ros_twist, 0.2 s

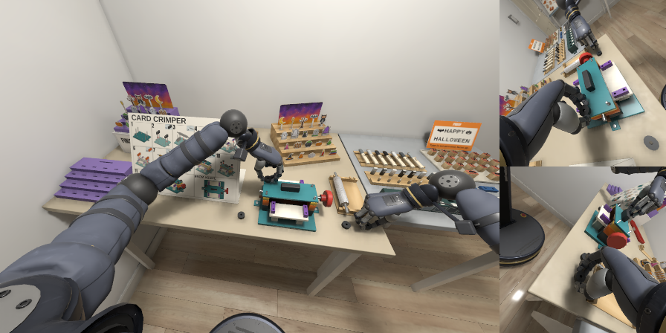R 490 -282 24, 1 1 -100, -11 99 1, 17, tips 14 31 124, 24 64 125, 6 63 124, -10 43 56, -22 42 51. L 527 59 115, 0 1 -100, -27 96 1, 16, tips 15 -31 123, 24 -63 124, 6 -62 124, -10 -40 62, -21 -40 55. Base. Camera 131 21 522, 72 18 -67, 25 -97 0

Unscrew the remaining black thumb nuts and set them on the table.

right_twist: {linear: {x: 0.000, y: 0.000, z: 0.000}, angular: {x: 0.00, y: 0.00, z: 0.00}}
right_gripper: {position: 0.003}
right_thumb: {thumb_x: 0.000, thumb_y: 0.000, thumb_z: 0.000}
right_index: {index_x: 0.000, index_y: 0.000, index_z: 0.000}
right_middle: {middle_x: 0.000, middle_y: 0.000, middle_z: 0.000}
right_ring: {ring_x: 0.000, ring_y: 0.000, ring_z: 0.000}
right_little: {little_x: 0.000, little_y: 0.000, little_z: 0.000}
left_twist: {linear: {x: 0.001, y: -0.001, z: 0.002}, angular: {x: -0.03, y: -0.01, z: 1.70}}
left_gripper: {position: 0.001}
left_thumb: {thumb_x: -0.005, thumb_y: 0.038, thumb_z: 0.020}
left_index: {index_x: 0.001, index_y: -0.014, index_z: 0.007}
left_middle: {middle_x: 0.000, middle_y: -0.023, middle_z: 0.011}
left_ring: {ring_x: 0.000, ring_y: 0.000, ring_z: 0.000}
left_little: {little_x: -0.003, little_y: 0.005, little_z: 0.001}
cmd_vel: {linear: {x: 0.000, y: 0.000}, angular: {z: 0.00}}
